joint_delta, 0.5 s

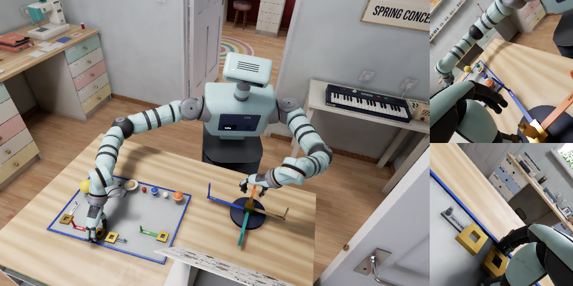R joints 58 82 -34 74 91 -70 44, 633 -532 18, 0 0 -100, 96 -29 0, 43, tips 13 11 105, 20 67 105, 5 68 105. L joints 99 34 -43 69 148 -117 -12, 552 5 144, -3 -1 -100, 38 93 -2, 43, tips 13 -11 104, 21 -67 105, 6 -67 105. Torso joints 134. Base. Camera 1118 -205 888, -74 7 -67, 4 100 7

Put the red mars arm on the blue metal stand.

R499501500502500500502490t500505500i500495500m500495500 L500501500501500500500501t500500500i500500500m500500500 B500500500
